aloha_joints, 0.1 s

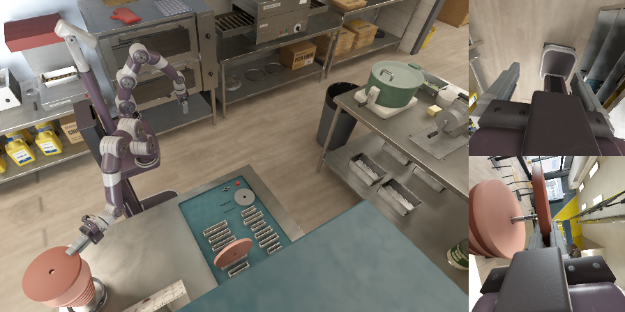R joints 124 17 46 88 25 -64 -102, -329 -619 348, -83 -55 1, 1 0 100, 16. L joints 0 17 10 117 0 36 0, 396 186 230, 0 0 -100, 0 -100 0, 94. Torso joints 752. Base. Camera 35 -1292 1398, 30 60 -75, 89 -45 0
[-0.005, 0.299, 0.179, 2.040, 0.000, 0.625, 0.004, 1.00, 2.157, 0.303, 0.796, 1.539, 0.444, -1.118, -1.778, 0.17, 0.752, 0.000, 0.000, 0.000]

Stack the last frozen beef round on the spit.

[-0.002, 0.300, 0.179, 2.040, 0.001, 0.624, 0.002, 1.00, 2.159, 0.353, 0.821, 1.513, 0.431, -1.174, -1.752, 0.00, 0.752, 0.000, 0.000, 0.000]
